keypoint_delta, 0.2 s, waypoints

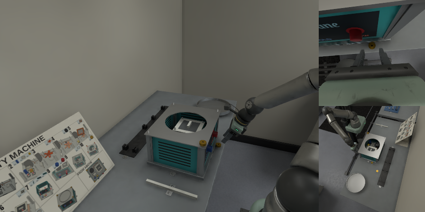R 301 608 837, -43 88 20, 43 0 91, 43. Base. Camera 671, -2 44 90, 100 5 0

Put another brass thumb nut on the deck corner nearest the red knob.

R496510503 B500500500
